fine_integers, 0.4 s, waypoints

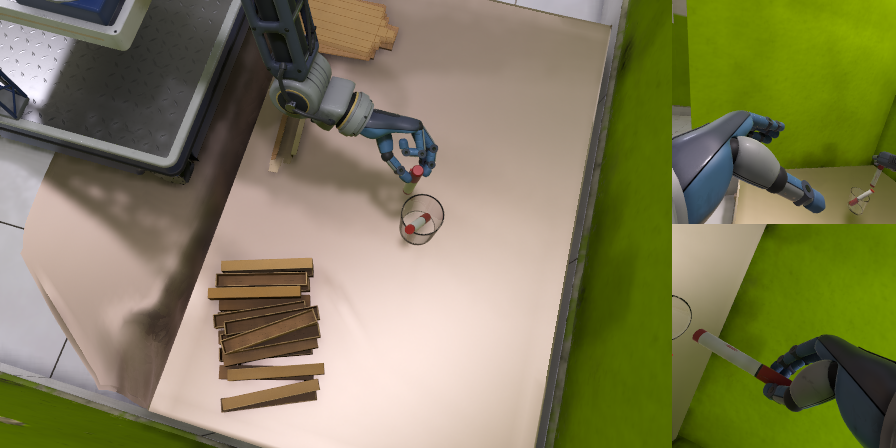R 809 -305 290, 58 -60 -55, 75 65 8, 12, tips 13 26 104, 19 51 105, 5 51 105, -8 36 46. L 595 198 485, 29 -85 -43, -95 -19 -26, 81, tips 13 10 103, 18 -89 104, 3 -89 105, -11 -90 102. Camera 800 -653 1091, -10 28 -95, 96 28 -2
80862,-30514,28973,9516,19622,-4073,1232,1266,2646,10388,1944,5141,10539,465,5135,10486,-841,3593,4643,59550,19772,48541,16660,-15992,12936,8060,1259,1026,10333,1776,-8897,10428,332,-8946,10526,-1057,-9014,10208

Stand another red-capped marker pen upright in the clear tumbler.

82497,-28445,28376,7751,18663,-4986,36,1367,4446,9788,1807,4178,10219,465,4435,10186,-839,3596,4635,59550,19743,48544,16655,-15996,12944,8060,1259,1026,10333,1776,-8897,10428,332,-8946,10526,-1057,-9014,10208
